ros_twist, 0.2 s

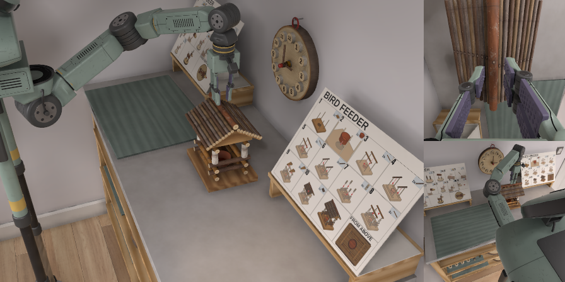R 750 -211 276, 0 1 -100, -100 4 0, 28. Base. Camera 233 -1357 982, 32 76 -57, 92 -38 1

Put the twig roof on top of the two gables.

twist: {linear: {x: -0.129, y: 0.055, z: 0.125}, angular: {x: -0.01, y: 0.00, z: 0.00}}
gripper: {position: 0.028}
cmd_vel: {linear: {x: 0.000, y: 0.000}, angular: {z: 0.00}}
